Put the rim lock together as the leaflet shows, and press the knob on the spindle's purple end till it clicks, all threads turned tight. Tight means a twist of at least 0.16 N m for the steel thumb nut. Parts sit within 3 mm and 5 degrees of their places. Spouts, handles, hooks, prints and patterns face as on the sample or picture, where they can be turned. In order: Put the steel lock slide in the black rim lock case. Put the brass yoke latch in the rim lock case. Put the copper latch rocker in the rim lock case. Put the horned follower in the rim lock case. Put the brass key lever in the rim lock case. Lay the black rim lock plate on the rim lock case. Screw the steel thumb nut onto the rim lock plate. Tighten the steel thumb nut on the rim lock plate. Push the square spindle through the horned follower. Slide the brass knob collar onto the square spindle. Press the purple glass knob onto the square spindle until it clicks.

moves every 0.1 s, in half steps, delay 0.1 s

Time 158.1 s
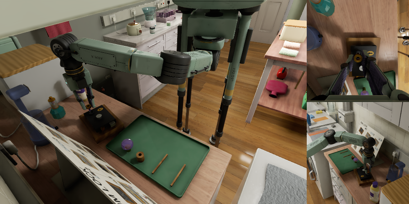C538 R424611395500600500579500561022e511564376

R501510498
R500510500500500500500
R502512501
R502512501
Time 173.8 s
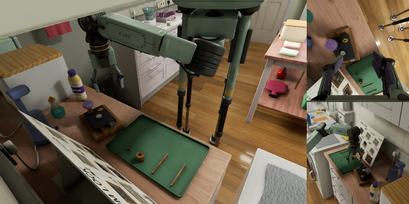C538 R450592399500600500592500539081e532555370

done
